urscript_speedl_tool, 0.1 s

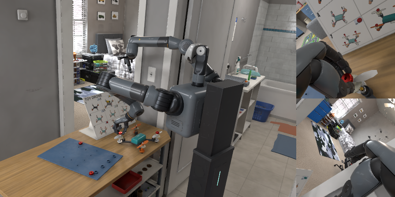R -109 358 1726, 11 90 41, -30 -37 88, 96, tips 17 -13 122, 29 106 123, 6 107 125, -18 107 121. L -119 743 1452, -2 100 1, 95 2 -30, 17, tips 17 -30 123, 25 -63 125, 6 -64 124, -14 -43 57. Base. Camera 828, 3 32 95, 100 -8 0

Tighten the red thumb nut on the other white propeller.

speedl(in_tool([0.000, 0.000, 0.000, 0.00, 0.00, 0.00]), a=5) # right
rq_move(0) # right
set_thumb([0.000, 0.000, 0.000]) # right
set_index([0.000, 0.000, 0.000]) # right
set_middle([0.000, 0.000, 0.000]) # right
set_ring([0.000, 0.000, 0.000]) # right
speedl(in_tool([-0.001, 0.006, 0.000, 0.01, 0.01, 1.96]), a=5) # left
rq_move(250) # left
set_thumb([0.000, 0.000, 0.000]) # left
set_index([0.000, 0.000, 0.000]) # left
set_middle([0.000, 0.000, 0.000]) # left
set_ring([0.000, 0.000, 0.000]) # left
set_base([0.000, 0.000, 0.00])
